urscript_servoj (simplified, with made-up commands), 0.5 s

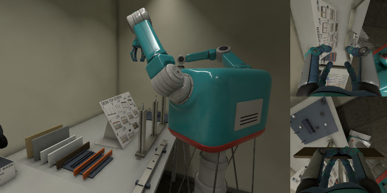R joints 118 57 -108 86 -58 79 71, 514 -235 319, 0 0 -100, -88 47 -1, 9, tips 0 -11 122, 11 0 122, 0 11 121, -11 0 122. L joints 143 37 -126 56 -28 98 -59, 497 148 513, 0 0 -100, 0 -100 0, 50, tips 0 32 123, 32 0 123, 0 -32 123, -32 0 123. Torso joints 396. Base. Camera -405 637 477, 84 -51 -19, -51 -86 3
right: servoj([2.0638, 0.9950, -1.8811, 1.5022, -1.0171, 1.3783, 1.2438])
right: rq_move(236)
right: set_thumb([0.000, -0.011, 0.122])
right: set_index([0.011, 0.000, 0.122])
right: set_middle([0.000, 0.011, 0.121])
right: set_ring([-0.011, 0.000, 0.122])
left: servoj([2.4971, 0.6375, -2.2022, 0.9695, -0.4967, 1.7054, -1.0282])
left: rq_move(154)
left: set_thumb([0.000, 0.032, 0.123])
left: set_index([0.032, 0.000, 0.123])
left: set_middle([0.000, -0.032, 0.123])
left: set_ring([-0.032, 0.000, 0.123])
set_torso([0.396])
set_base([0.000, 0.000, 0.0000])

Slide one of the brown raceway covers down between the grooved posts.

right: servoj([2.1270, 0.8666, -1.8963, 1.5175, -0.9553, 1.3288, 1.7270])
right: rq_move(255)
right: set_thumb([0.000, 0.001, 0.115])
right: set_index([-0.007, 0.003, 0.111])
right: set_middle([0.000, -0.006, 0.111])
right: set_ring([0.007, 0.003, 0.111])
left: set_index([0.031, 0.000, 0.123])
left: set_middle([0.000, -0.031, 0.123])
left: set_ring([-0.031, 0.000, 0.123])
